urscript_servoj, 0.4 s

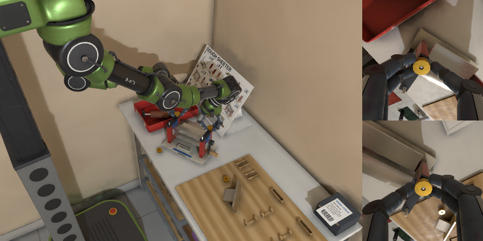R joints -3 38 37 23 -108 35, 605 -153 151, 0 0 -100, 86 -52 0, 21, tips 0 -20 146, 12 18 147, -12 18 147. L joints -23 8 84 14 -54 159, 533 5 152, -1 0 -100, 77 -64 0, 21, tips 0 20 146, 12 -18 147, -12 -18 147. Torso joints 830. Base. Camera -94 -996 1223, 39 61 -69, 84 -55 0
servoj([-0.0531, 0.6652, 0.6468, 0.3929, -1.8890, 0.6051]) # right
rq_move(213) # right
set_thumb([0.000, -0.020, 0.146]) # right
set_index([0.012, 0.018, 0.147]) # right
set_middle([-0.012, 0.018, 0.147]) # right
servoj([-0.4035, 0.1370, 1.4601, 0.2372, -0.9356, 2.7739]) # left
rq_move(212) # left
set_thumb([0.000, 0.020, 0.146]) # left
set_index([0.012, -0.018, 0.147]) # left
set_middle([-0.012, -0.018, 0.147]) # left
set_torso([0.830])
set_base([0.000, 0.000, 0.0000])

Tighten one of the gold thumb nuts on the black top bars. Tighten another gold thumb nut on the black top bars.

servoj([-0.0159, 0.5496, 0.8489, 0.6020, -1.7522, 1.0568]) # right
rq_move(250) # right
set_thumb([0.000, -0.010, 0.142]) # right
set_index([0.012, 0.011, 0.144]) # right
set_middle([-0.012, 0.008, 0.143]) # right
servoj([-0.3420, 0.1850, 1.3967, 0.5584, -1.1432, 2.1652]) # left
rq_move(250) # left
set_thumb([0.000, 0.005, 0.140]) # left
set_index([0.012, -0.006, 0.142]) # left
set_middle([-0.012, -0.007, 0.143]) # left
set_base([0.000, 0.000, -0.0001])
